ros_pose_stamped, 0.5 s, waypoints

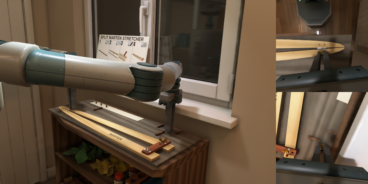R 682 -416 35, 1 1 -100, 98 17 1, 12. L 517 113 41, 0 0 -100, -12 99 0, 12. Base. Camera -118 -1000 453, 69 68 -25, 70 -71 1
right_pose: {position: {x: 0.6820, y: -0.4164, z: 0.0354}, orientation: {x: 0.643, y: 0.766, z: 0.004, w: 0.000}}
right_gripper: {position: 0.0120}
left_pose: {position: {x: 0.5170, y: 0.1126, z: 0.0409}, orientation: {x: -0.059, y: 0.998, z: 0.000, w: 0.000}}
left_gripper: {position: 0.0120}
base: {forward: 0.0000, left: 0.0000, turn_left: 0.000}

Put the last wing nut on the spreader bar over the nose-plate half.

right_pose: {position: {x: 0.6074, y: -0.4412, z: 0.0820}, orientation: {x: 0.380, y: 0.925, z: 0.001, w: -0.001}}
right_gripper: {position: 0.0003}
left_pose: {position: {x: 0.5170, y: 0.1125, z: 0.0411}, orientation: {x: -0.060, y: 0.998, z: 0.001, w: 0.000}}
left_gripper: {position: 0.0000}
base: {forward: 0.0001, left: -0.0001, turn_left: 0.000}
